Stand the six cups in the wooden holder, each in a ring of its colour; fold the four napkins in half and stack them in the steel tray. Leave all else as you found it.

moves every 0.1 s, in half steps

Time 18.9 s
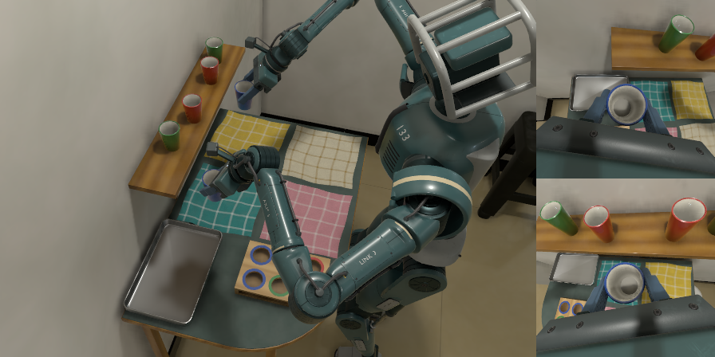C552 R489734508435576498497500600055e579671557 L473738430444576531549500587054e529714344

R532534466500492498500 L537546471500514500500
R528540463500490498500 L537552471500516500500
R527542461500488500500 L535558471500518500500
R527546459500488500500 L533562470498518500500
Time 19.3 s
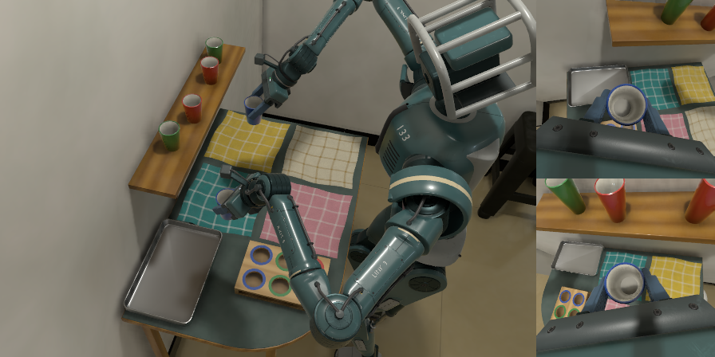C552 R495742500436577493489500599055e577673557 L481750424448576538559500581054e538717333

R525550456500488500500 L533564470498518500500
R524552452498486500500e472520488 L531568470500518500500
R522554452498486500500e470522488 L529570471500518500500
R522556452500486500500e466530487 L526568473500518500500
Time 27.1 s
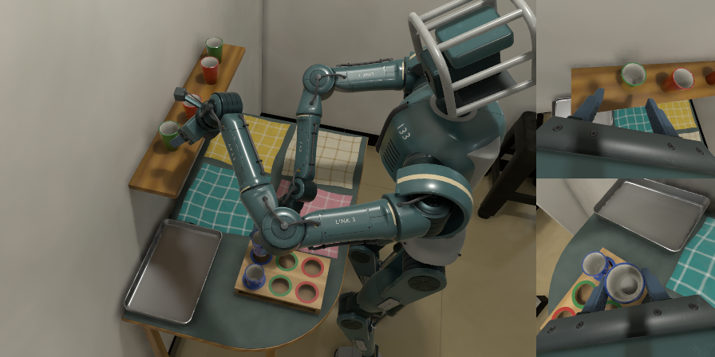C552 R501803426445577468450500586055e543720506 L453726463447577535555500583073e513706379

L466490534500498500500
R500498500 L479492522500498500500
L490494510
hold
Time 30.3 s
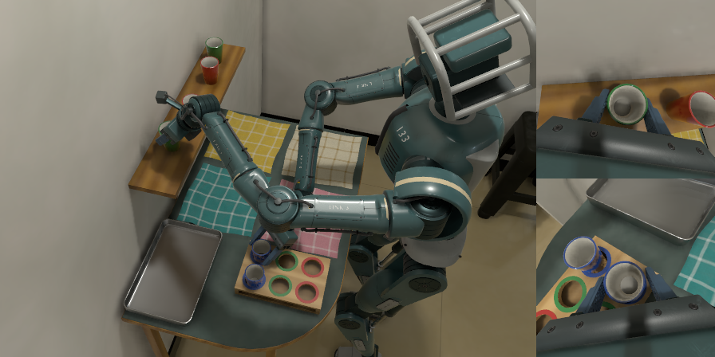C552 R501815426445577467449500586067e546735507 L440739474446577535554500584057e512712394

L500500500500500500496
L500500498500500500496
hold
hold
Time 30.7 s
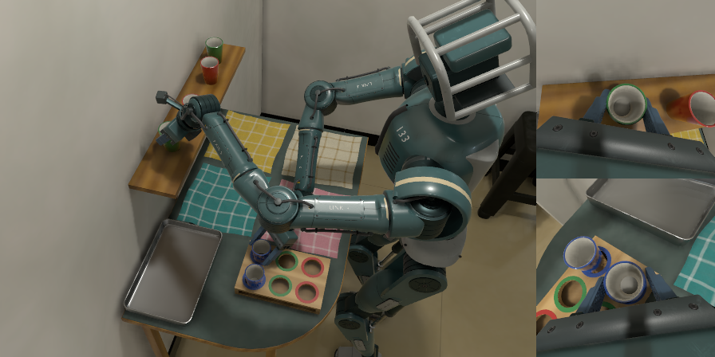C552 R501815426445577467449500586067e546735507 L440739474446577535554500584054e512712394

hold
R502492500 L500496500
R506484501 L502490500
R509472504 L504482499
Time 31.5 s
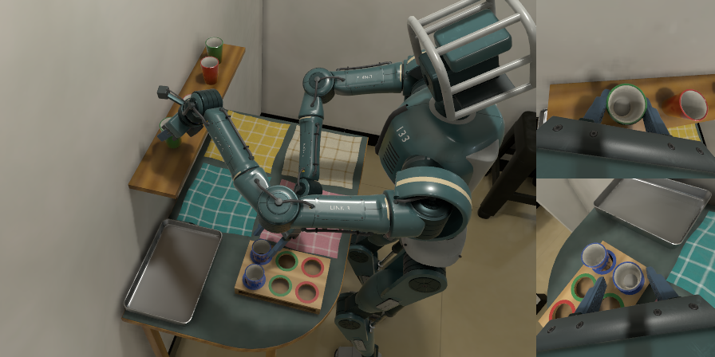C552 R505803427445577467449500586070e544727511 L442734473446577535554500584054e512710393

R508460510 L521498488
R507464518500502500500 L529500479
R507470526 L534500472
R506474538500504500500 L540500465e503498447
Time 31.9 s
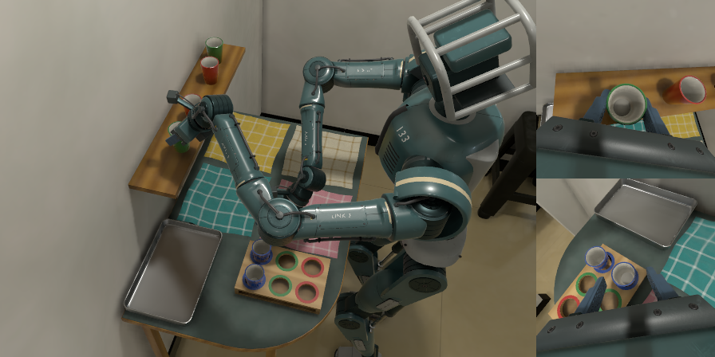C552 R506796432444577468450500587070e544722516 L449734468446577535554500584054e512711385

R508476549500506500500 L543500462
R508476559500508500500e510474549 L545498458500500500500
R508478567500510500500e515474556 L547500459
R509478573500510500500e520480559 L545502458
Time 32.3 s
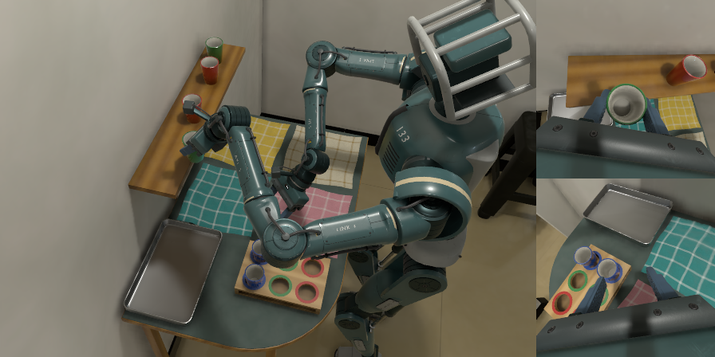C552 R508791446442577472456500590070e546717527 L459734459446576535554500584054e514711373

R508478577500512500500e525480565 L545502460
R508478581500512500500e530478563 L543502460
R509478584500512500500e534476562 L543506460500502500500
R507476583500514500500e537476565 L543514460500504500500
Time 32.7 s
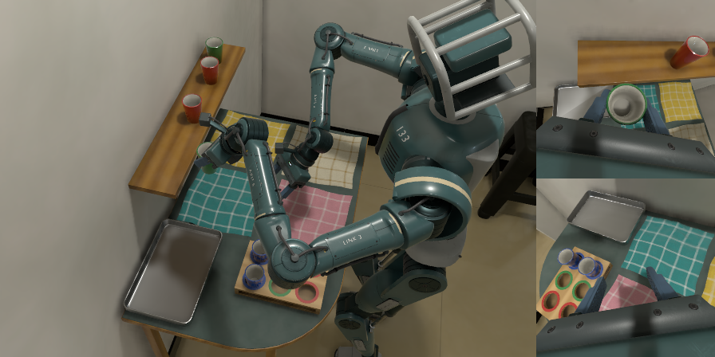C552 R510785464440576477464500593070e552712542 L469735450446576535555500584054e518712362

R506474581500514500500e542474562 L546518456500506500500
R504472578502512498500e542470554 L548524455500508500500
R505470575502512498500e543470548 L551530453498510500500
R502464570500512500500e546470544 L551536451498512500500
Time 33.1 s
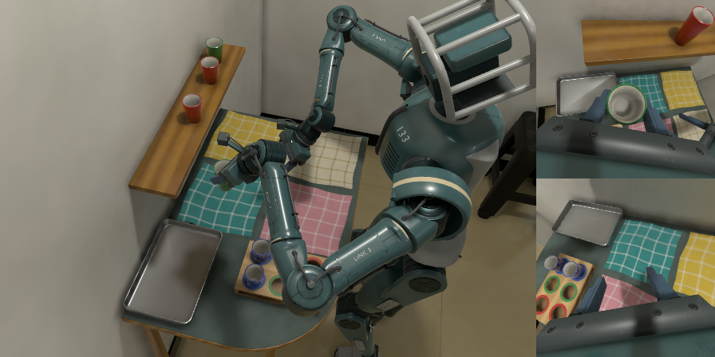C552 R511779481438577483473500596070e562705554 L480741440448576539560500580054e525715349

R498460569500512500500e548468543 L551540449500512498500
R493452570500512500500e553462542 L551542449500514500500
R493448572500514500503e555460538 L553546450500514500500
R491444574500514500500 L553550450498514500500
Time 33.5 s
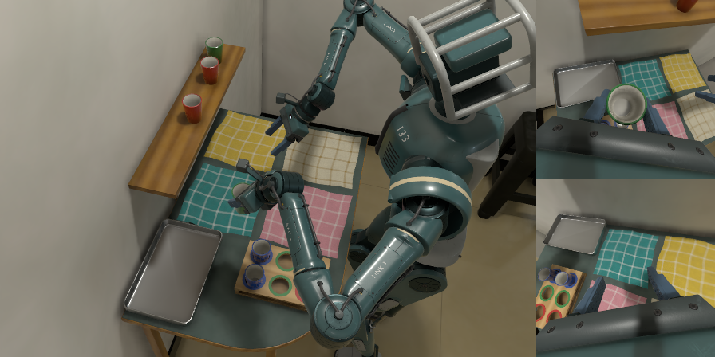C552 R509768497437577489483500599073e573698564 L492751429453576544568500573054e537717335

R486438575500514500500 L551550449498516500500
R484436576500514500500 L549552451500516500500
R482436576502514500500 L547554453500516500500
R480436576502514500500e548470514 L546556456500514500500
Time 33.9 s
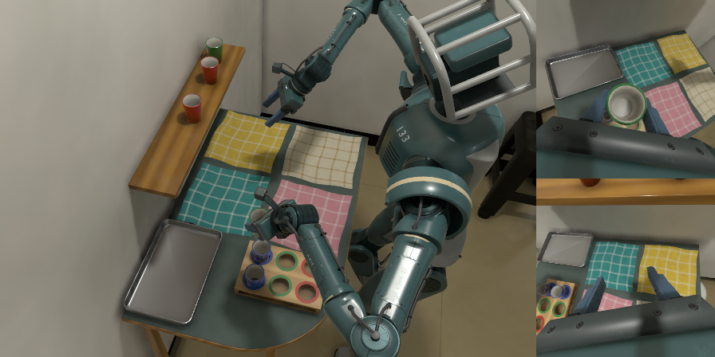C552 R506754513436576496493500600073e586691570 L502762419458576549576500565054e553715323

R478436575500516498500 L544556458500514500500
R477438571500514498500 L541554460498514498500
R475440568500512500500 L536554463498514498500
R474446566500512500500 L533552468500512500500
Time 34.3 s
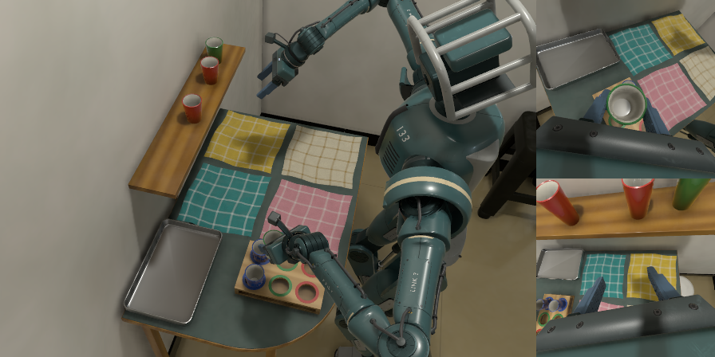C552 R500740529436577502503500600073e595687572 L511774410464577553583500556054e565711318

R475452562500512500500 L529550471500510500500
R474460556502512500500 L523548476498508500500
R471466551502510500500 L519546479498506500500
R467472548500510500500e493488492 L513542486500506500500
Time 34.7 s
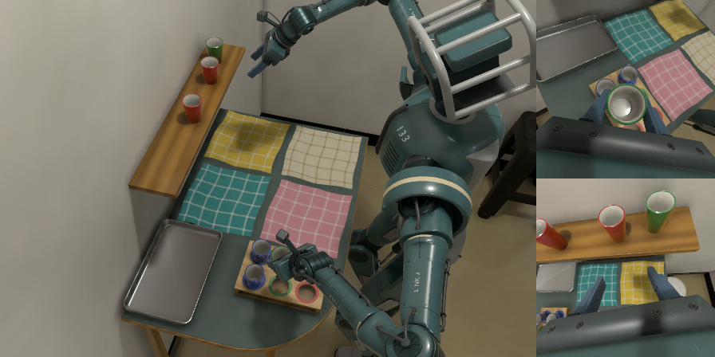C552 R494732541437577507511500599073e596685572 L516785405467577555586500551054e569710317

R465476548500510500500 L508540491
R461478549502508500500 L503536496
R457478548502508500500 L502536500
R455482548500508500500 L500536502
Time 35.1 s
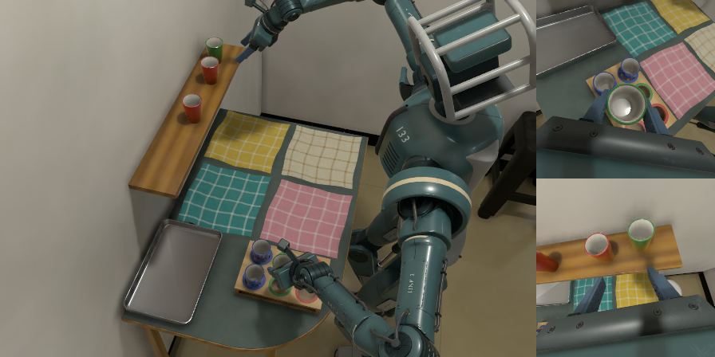C552 R485727551437577512518500598073e592684570 L517793405467577556586500551054e567712317

R454482545500508502500 L502538502
R454482544500508502500e469494483 L500536500
R457484540502506500500e467492481 L500534502
R462486533502506500500 L500530502
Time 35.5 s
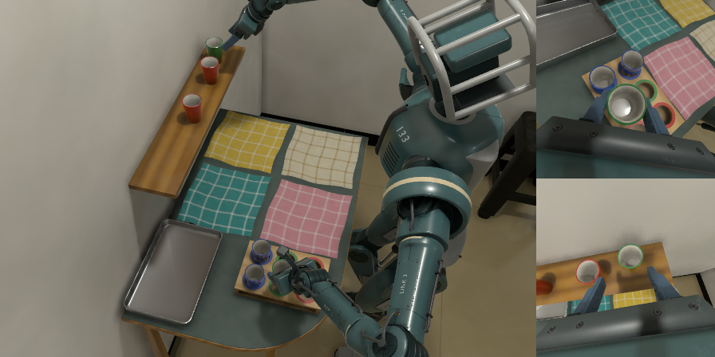C552 R475723560438577515523500597073e585683566 L517801405468576556586500551054e563716319

R470490528 L502526502
R479494520500504500500 L502518500
R487496512 L500510500
R493498505
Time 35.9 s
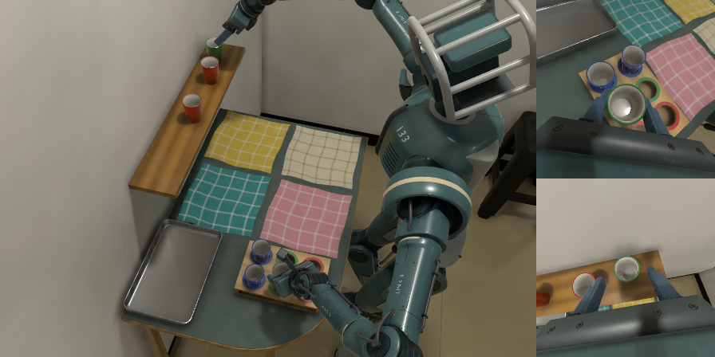C552 R471722564438577516525500597073e580683564 L517805405467577555586500551054e562718320

L500502500
hold
hold
R498502502 L500502500
R495506503 L500506500
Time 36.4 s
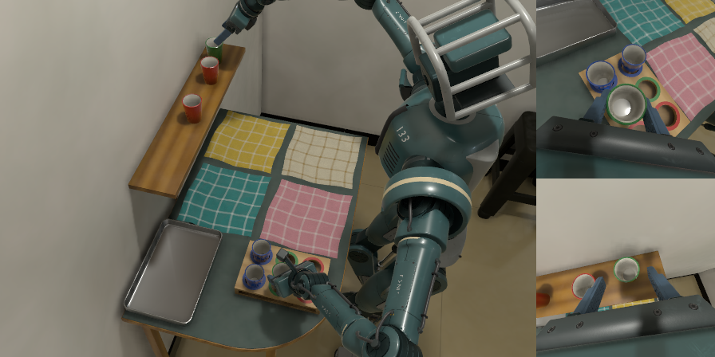C552 R471722564438577516525500597073e580684564 L517805405467577555586500551054e561719320

R491514502 L502510498
R489518502 L502512498
R489520502 L500514500
R489522504 L500516500
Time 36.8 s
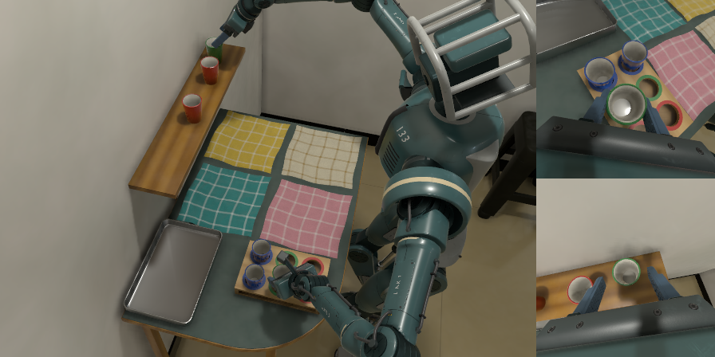C552 R469726565438577516525500597073e578685563 L518808405467577556586500551054e561720320

R487522503 L500518500
R487524503 L500518500
R485526503 L500520500
R485530505 L500522500
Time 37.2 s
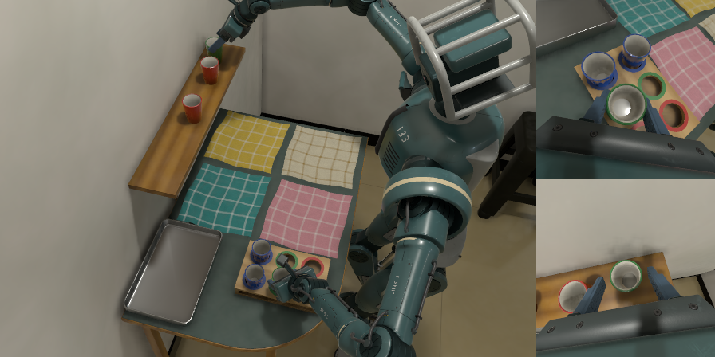C552 R466731566438577516525500597073e575688562 L518812405467577556586500551054e559722321

R485528503 L500518500
R487526503 L500516498
R491518502e491502494 L500512500
R495512503 L500508500
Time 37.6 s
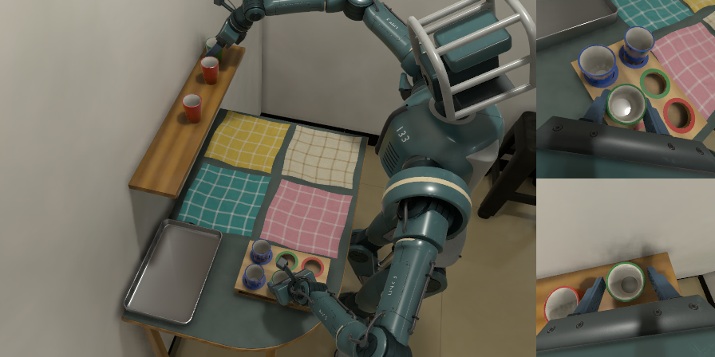C552 R463737566438577516525500597073e572691561 L518816405467577556586500551054e559725322

R496504501
hold
hold
R502500500500500500496 L500502500500500500513
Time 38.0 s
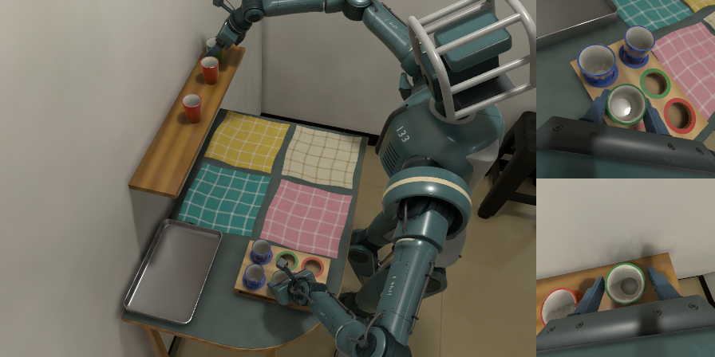C552 R462737566438577516525500597073e572691560 L518816405467576556586500551054e559725322

hold
L500500500
R500500500500500500496
hold
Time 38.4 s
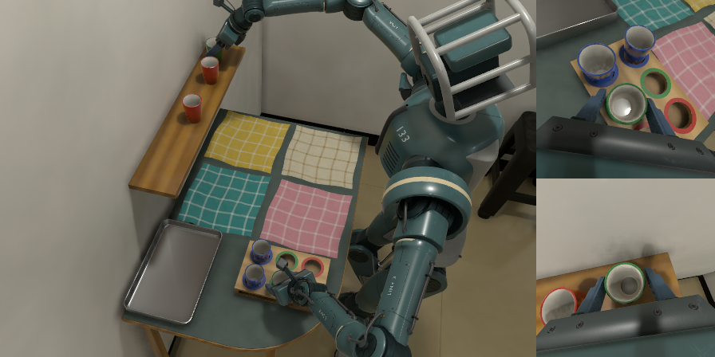C552 R463737567438577516525500597065e572691561 L518816405467576556586500551067e559725322

R500500500500500500496
hold
R500500500500500500496
hold
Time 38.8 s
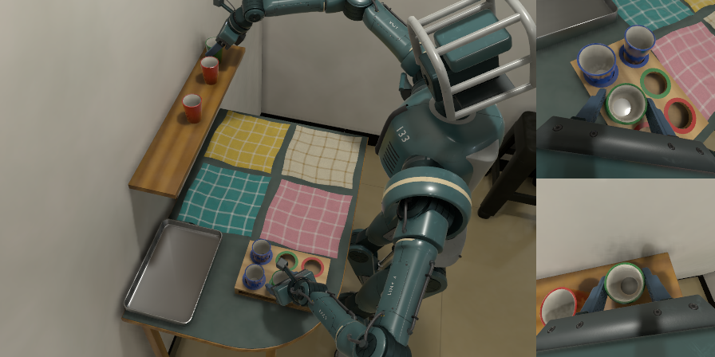C552 R463737567438577516525500597057e572691561 L518816405467576556586500551067e559725322

R500500500500500500496
hold
R500500500500500500496
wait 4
R500494498 L500494500
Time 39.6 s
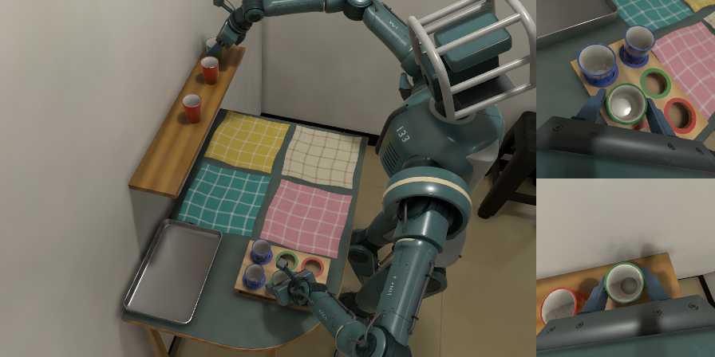C552 R463737567438577516525500597055e572691561 L518816405467576556586500551067e559725322

R502488498 L500486498
R504480499 L503474496
R506478499 L503466495500500500503
R507478497 L503458495
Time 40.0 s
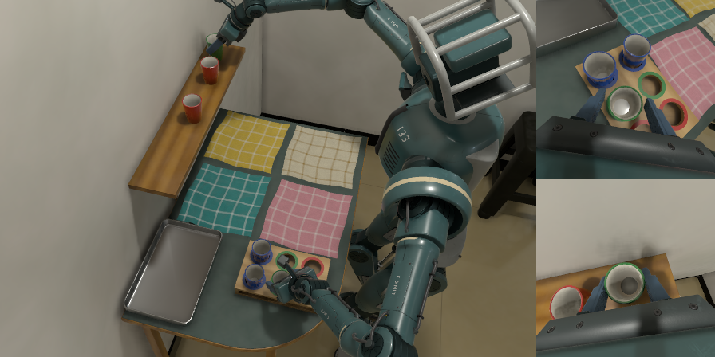C552 R464733566438577516525500597055e573689561 L518810404467576556586500551070e560721321

R509484498 L505454495
R515492495 L503454496
R524498493 L500454498
R533500487 L498454500
